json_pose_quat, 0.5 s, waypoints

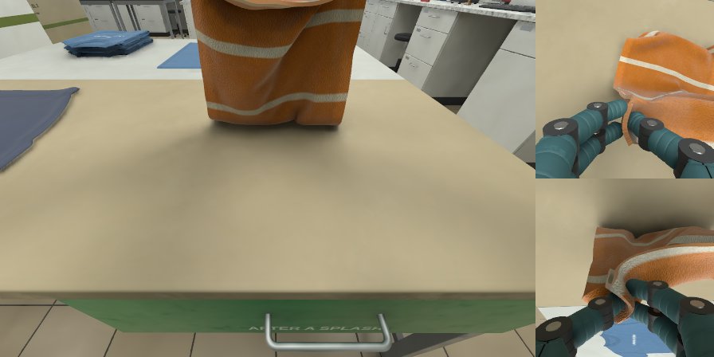R 566 -96 469, 41 0 -91, -1 100 0, 0, tips 0 -7 145, 12 9 146, -12 9 146. L 563 108 467, 41 0 -91, 9 -99 5, 0, tips 0 10 147, 12 -5 148, -12 -8 149. Base. Head 0 43. Camera 191 0 439, 73 0 -68, 0 -100 0
{"right": {"position": [0.566, -0.096, 0.469], "rotation": [0.212, -0.005, 0.977, -0.001], "gripper": 0.000, "thumb": [0.000, -0.007, 0.145], "index": [0.012, 0.009, 0.146], "middle": [-0.012, 0.009, 0.146]}, "left": {"position": [0.563, 0.108, 0.467], "rotation": [0.013, 0.977, 0.049, 0.209], "gripper": 0.000, "thumb": [0.000, 0.010, 0.147], "index": [0.012, -0.005, 0.148], "middle": [-0.012, -0.008, 0.149]}, "base": [0.000, 0.000, 0.000], "head": [-0.001, 0.749]}

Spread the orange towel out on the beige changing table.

{"right": {"position": [0.525, -0.096, 0.426], "rotation": [0.148, -0.001, 0.989, -0.001], "thumb": [0.000, 0.017, 0.131], "index": [0.012, -0.008, 0.138], "middle": [-0.012, -0.009, 0.138]}, "left": {"position": [0.521, 0.107, 0.426], "rotation": [0.011, 0.988, 0.045, 0.146], "thumb": [0.000, -0.018, 0.131], "index": [0.012, 0.017, 0.136], "middle": [-0.012, 0.017, 0.136]}}
